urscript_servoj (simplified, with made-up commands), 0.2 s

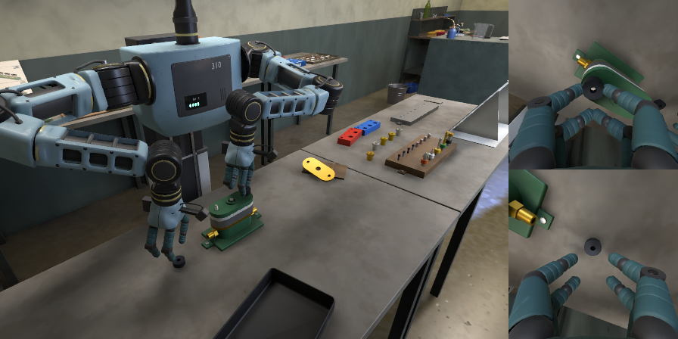R joints 102 76 -123 134 -100 79 -66, 315 -280 61, -10 -7 -99, 56 -83 0, 39, tips 18 -28 131, 19 27 131, -19 26 131, -19 -27 131. L joints 74 10 -84 109 -99 94 39, 309 -59 117, -9 -6 -99, 52 -86 0, 21, tips 19 18 130, 19 -19 130, -19 -5 126, -19 5 126. Torso joints 735. Base. Camera 834 -503 554, -63 60 -49, 70 72 -2
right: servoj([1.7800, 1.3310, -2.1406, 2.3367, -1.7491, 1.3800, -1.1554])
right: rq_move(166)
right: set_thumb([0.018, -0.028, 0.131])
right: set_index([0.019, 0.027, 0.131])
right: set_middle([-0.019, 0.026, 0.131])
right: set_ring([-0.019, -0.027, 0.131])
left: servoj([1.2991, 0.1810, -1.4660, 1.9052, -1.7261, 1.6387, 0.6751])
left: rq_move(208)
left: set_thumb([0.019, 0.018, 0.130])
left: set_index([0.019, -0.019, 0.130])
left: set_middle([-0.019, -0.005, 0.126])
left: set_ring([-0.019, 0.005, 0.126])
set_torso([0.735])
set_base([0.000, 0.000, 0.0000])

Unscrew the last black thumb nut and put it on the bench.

right: servoj([1.7803, 1.3315, -2.1407, 2.3379, -1.7497, 1.3805, -1.1546])
right: set_thumb([0.018, -0.027, 0.131])
right: set_middle([-0.019, 0.027, 0.131])
left: servoj([1.2704, 0.1855, -1.4416, 1.9238, -1.8001, 1.6324, 1.3020])
left: rq_move(241)
left: set_thumb([0.019, -0.010, 0.115])
left: set_index([0.019, 0.024, 0.101])
left: set_middle([-0.019, 0.023, 0.105])
left: set_ring([-0.019, -0.023, 0.105])
set_base([0.000, 0.000, 0.0001])
